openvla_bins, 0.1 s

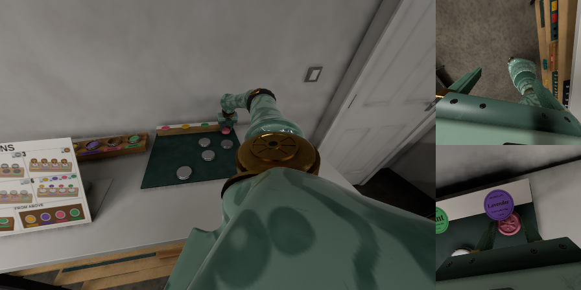R 50 -101 906, -5 56 83, 99 -9 12, 52. L -393 332 -80, 0 78 63, 34 -59 73, 110. Base. Head -70 39. Camera 537, 0 -78 -63

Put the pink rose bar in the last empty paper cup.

129 129 120 128 128 128 113 128 128 128 128 128 128 255 128 128 128 128 128
